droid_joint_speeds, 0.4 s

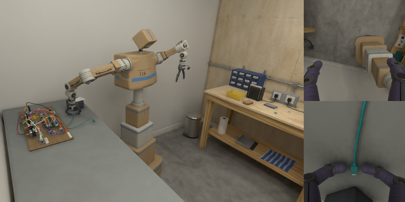R joints -35 84 -111 83 44 10 -142, -253 -563 2, -23 17 -96, -59 -81 0, 25, tips 0 -21 130, 0 20 131. L joints 130 40 -104 123 -84 32 -99, 313 262 295, 0 0 -100, 0 -100 0, 126, tips 0 75 146, 0 -74 147. Torso joints 632. Base. Camera 1184 -1415 814, -54 75 -38, 80 60 6

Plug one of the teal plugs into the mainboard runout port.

[0.00, 0.00, 0.00, 0.00, 0.00, 0.00, 0.00, 0.88, 0.000, 0.012, 0.000, 0.000, -0.013, 0.000, 0.00, 0.00, 0.00, 0.00, 0.00, 0.00, 0.00, 0.00, 0.000, 0.000, 0.000, 0.000, 0.000, 0.000, 0.000, 0.000, 0.000, 0.000]
